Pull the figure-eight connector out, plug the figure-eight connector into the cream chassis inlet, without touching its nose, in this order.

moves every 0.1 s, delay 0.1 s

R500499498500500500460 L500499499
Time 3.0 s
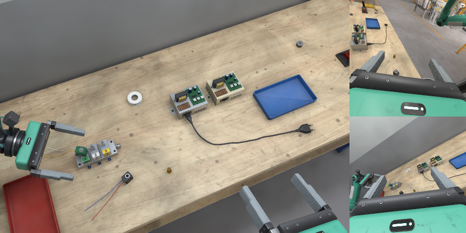C562 R545638290462528588590531529110e620693214 L442681320595531492494492400110e349710255

R498504504500499499460
R495513513499499498460
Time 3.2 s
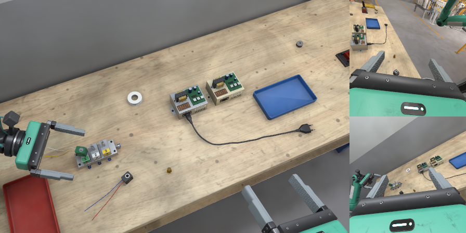C562 R545638291462528588591530530089e620693214 L442681320595531492494492400110e349710255

R492524523499498497467
R490532531498497496500
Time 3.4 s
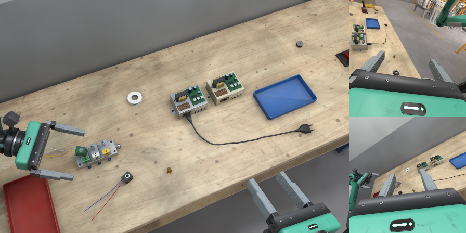C562 R543642295461530587591529530050e619695215 L442681320595531492494492400110e349710255

R489537534498497496500
R489539533498498496500
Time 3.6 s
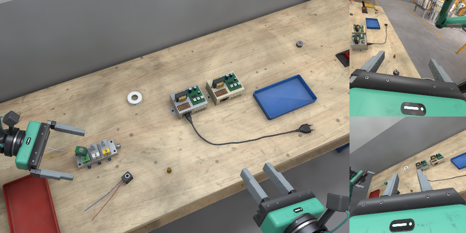C562 R541650302460532586591527532045e616698216 L442681320595531492494492400110e349710255

R489541532498498495500
R490541532498498495500
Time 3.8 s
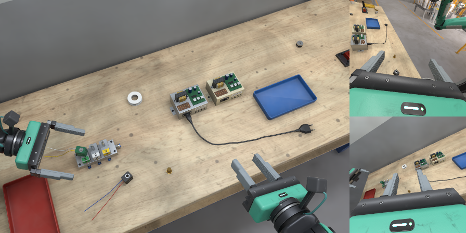C562 R538659310460535585591524533045e613702218 L442681320595531492494492400110e349710255

R490542531498498496500
R490542530499498496500 L501499498
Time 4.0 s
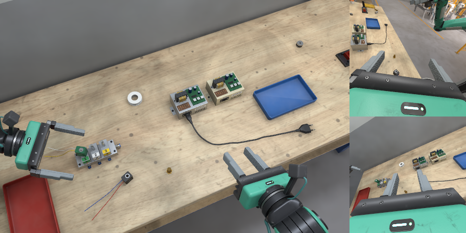C562 R535668317460538583591522534045e610705219 L442681320595531492494492400110e349710255

R491542530498498495500
R491542530498498495500
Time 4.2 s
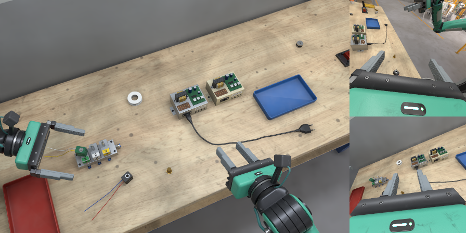C562 R533678324459540582591519536045e606708221 L442681320595531492494492400110e349710255

R491542530498499495500
R490543530498499495500
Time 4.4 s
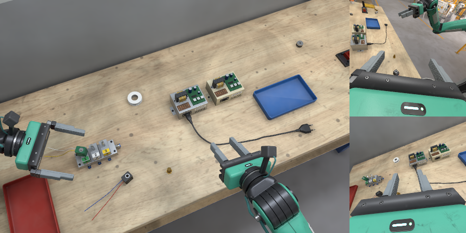C562 R531687331460543581592516537045e603711223 L442681320595531492494492400110e349710255

R490542530498499495500
R491542530498499495500
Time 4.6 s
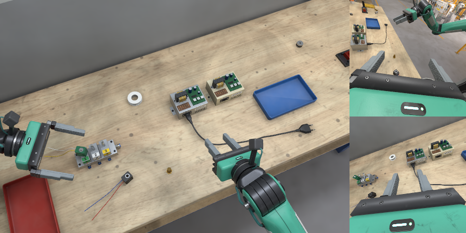C562 R528697338461546580592513538045e599712225 L442681320595531492494492400110e349710255

R491542531497499494500
R490541531497499494500
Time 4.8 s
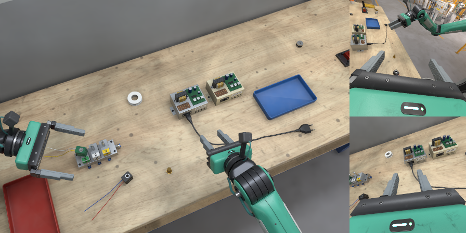C562 R526706345462549578592510538045e595714228 L442681320595531492494492400110e349710255

R489538530497499494500
R490535529497499493500
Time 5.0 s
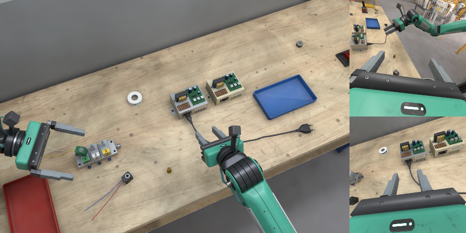C562 R523715352464553577592507539045e590714232 L442681320595531492494492400110e349710255

R492528524498499494500
R494519518498500495500
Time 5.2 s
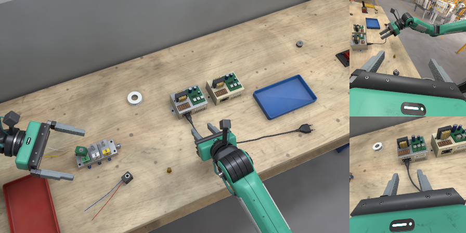C562 R521723359466557575592503540045e585713236 L442681320595531492494492400110e349710255

R497509510
R499502503500500499500
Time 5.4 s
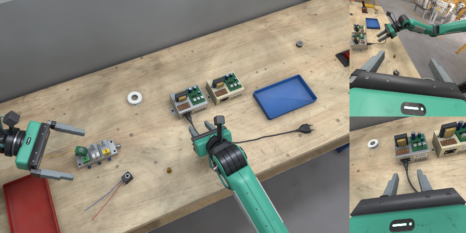C562 R519727363468559574592500540045e582712240 L442681320595531492494492400110e349710255

hold
hold
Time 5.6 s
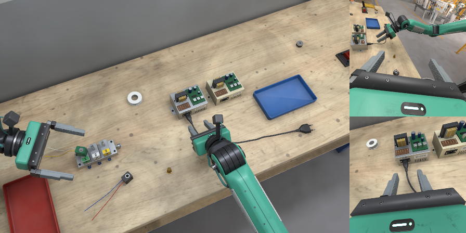C562 R519727363468559574592500540045e581712240 L442681320595530492494492400110e349710255

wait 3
R501498498
hold
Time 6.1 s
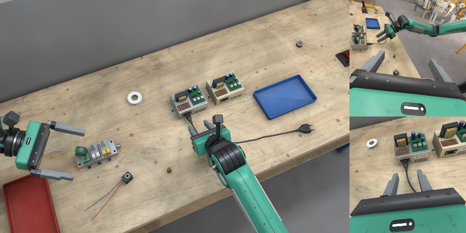C562 R519727363468559574592500540045e581712241 L442681320595530492494492400110e349710255

R501498498
hold
